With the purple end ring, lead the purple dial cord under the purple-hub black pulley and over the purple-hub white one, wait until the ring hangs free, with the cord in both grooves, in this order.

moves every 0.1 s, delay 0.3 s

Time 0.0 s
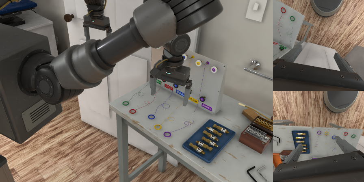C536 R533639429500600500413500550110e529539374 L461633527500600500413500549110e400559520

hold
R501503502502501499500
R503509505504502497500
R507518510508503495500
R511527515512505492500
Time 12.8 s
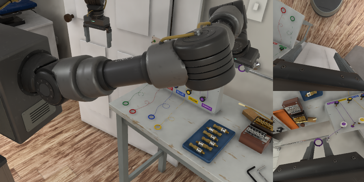C536 R598618443547574547429500571028e537564355 L461633526500600500413500549110e400559520

R489550512506500494500e502520498
R484547516506500494500e504521503
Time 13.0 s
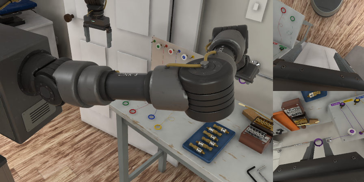C536 R599629440550571550429500571028e539577350 L461633526500600500413500549110e400559520

R479543522506500494500
R476537526507500493500
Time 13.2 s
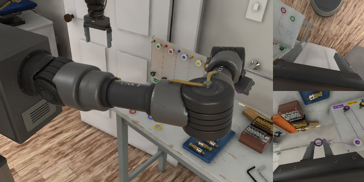C536 R599639442553566553429500571028e539584348 L461633526500600500413500549110e400559520

R475528528506500494500
R475520527506500495500
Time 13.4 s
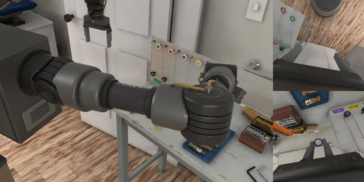C536 R596649445556562555429500571028e540588348 L461633527500600500413500549110e400559520

R477512525505500495500
R480507521504500496500
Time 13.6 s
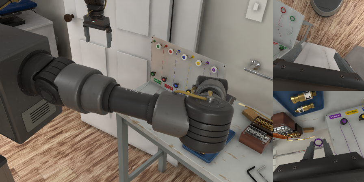C536 R591657450558557558429500571028e541596350 L461633527500600500413500549110e400560520

R485503516503500497500
R491501511
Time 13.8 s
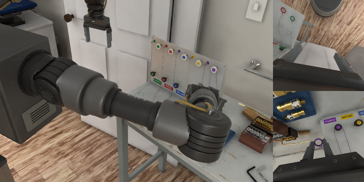C536 R586661456560553560429500571028e541605351 L461633527500600500413500549110e400560520

R495501505501500499500
hold
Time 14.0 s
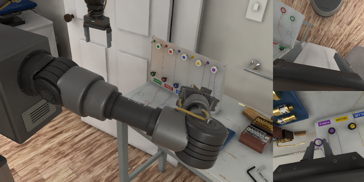C536 R582663460562549561429500571028e541612353 L461633527500600500413500549110e400560520

R499500500
hold
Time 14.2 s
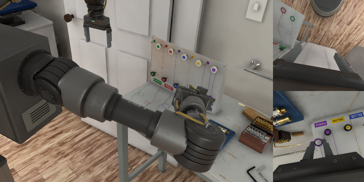C536 R580663462562547562429500571028e540615354 L461633527500600500413500549110e400560520

hold
R500499500500500500515
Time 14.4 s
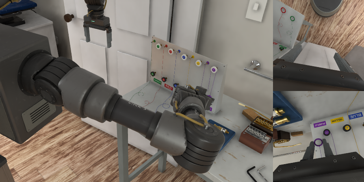C536 R580663463563547562430500571028e540616354 L461633527500600500413500549110e400560520

R500499500500500500513
hold
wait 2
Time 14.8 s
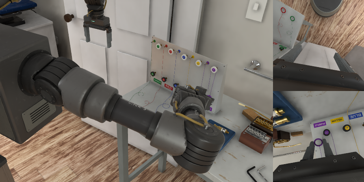C536 R580663463563547562429500571028e540616354 L461633527500600500413500549110e400560520

hold
R498500499
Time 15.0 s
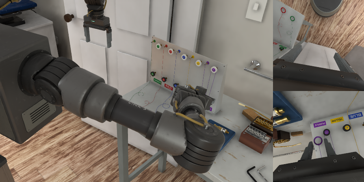C536 R580663463563547562429500571041e540616354 L461633527500600500413500549110e400560520

R494499495
R488498490500500500504
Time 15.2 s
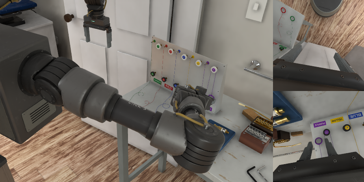C536 R580663463563547562429500571041e540616354 L461633527500600500413500549110e400560520

R481495484
R473490479499500501518
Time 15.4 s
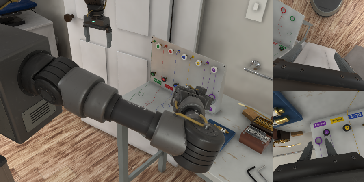C536 R579663463563547562429500571041e540616354 L461633527500600500413500549110e400560520

R466483477
R463479478499500501514
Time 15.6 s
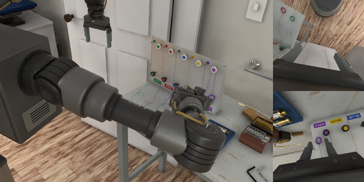C536 R577663461563547562429500571041e540613353 L461634527500600500413500549110e400560520

R464480481499500501500
R470484484499500501504
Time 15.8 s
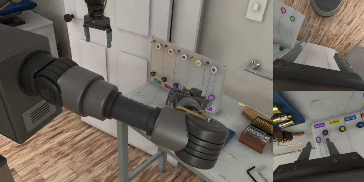C536 R572661457562547562429500571057e540607350 L461633527500600500413500549110e400560520

R480489489499500501500
R489493493
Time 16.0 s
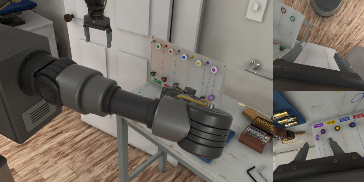C536 R565657452562548562429500571071e540597349 L461633526500600500413500549110e400560520

hold
hold
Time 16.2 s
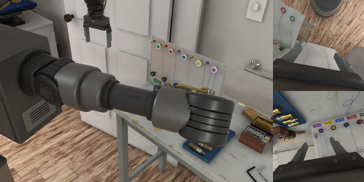C536 R559654449562549561429500571075e540589349 L461633527500600500413500549110e400560520

hold
hold
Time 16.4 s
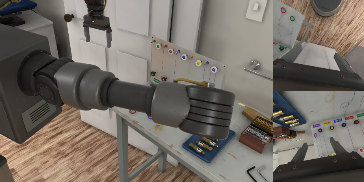C536 R556652447562550561429500571075e540586349 L461633527500600500413500549110e400560520

hold
hold
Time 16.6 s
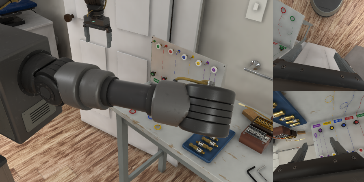C536 R556652447562550561429500571075e539585349 L461633527500600500413500549110e400560520

hold
R499500500
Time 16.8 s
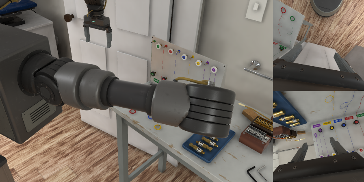C536 R556652447561550561429500571075e540585349 L461633527500600500413500549110e400560520

hold
hold
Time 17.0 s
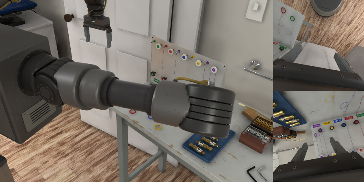C536 R556652447562550561429500571075e539585349 L461633527500600500413500549110e400560520

hold
hold
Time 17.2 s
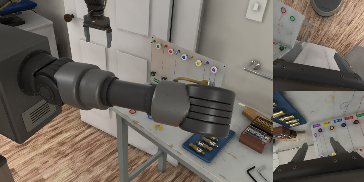C536 R556652447562550561429500571075e539585349 L461633527500600500413500549110e400560520

hold
hold
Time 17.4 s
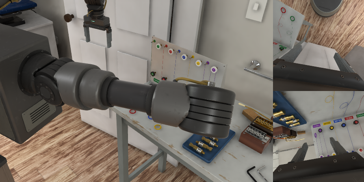C536 R556652447562550561429500571075e540585349 L461633527500600500413500549110e400560520

hold
hold
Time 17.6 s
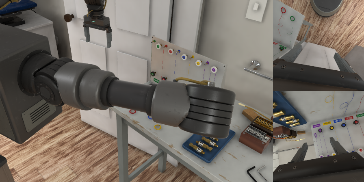C536 R556652447562550561429500571075e540585349 L461633527500600500413500549110e400560520

hold
hold
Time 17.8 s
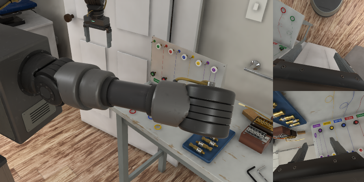C536 R556652447562550561429500571075e540585349 L461633527500600500413500549110e400560520

hold
hold
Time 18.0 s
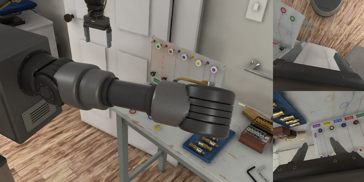C536 R556652447562550561429500571075e540585349 L461633527500600500413500549110e400560520

hold
hold
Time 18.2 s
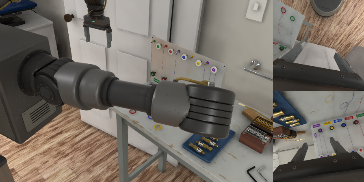C536 R556652447561550561429500571075e540585349 L461633527500600500413500549110e400560520

hold
hold
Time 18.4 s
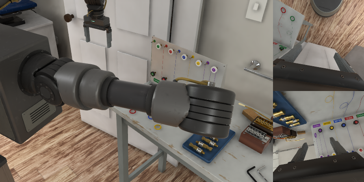C536 R556652447562550561429500571075e540585349 L461633527500600500413500549110e400560520

hold
hold
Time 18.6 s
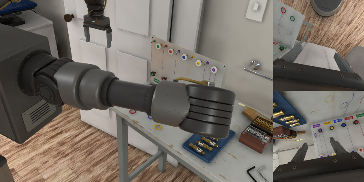C536 R556652447562550561429500571075e540585349 L461633527500600500413500549110e400560520

done
